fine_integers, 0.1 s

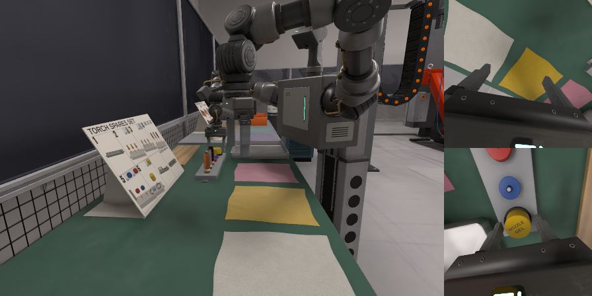R 427 -279 49, 0 1 -100, 95 -32 0, 66. L 504 383 216, 0 0 -100, 0 -100 0, 110. Base. Camera 667 945 349, -21 -95 -23, -97 22 -3
42658,-27874,4942,-25514,-18221,-62,6639,50379,38346,21639,31414,-17,-9,11000,0,0,0

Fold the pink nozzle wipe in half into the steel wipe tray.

42672,-27873,5528,-25512,-18221,-78,6639,50380,38336,21641,31415,-18,-6,11000,3,1,4
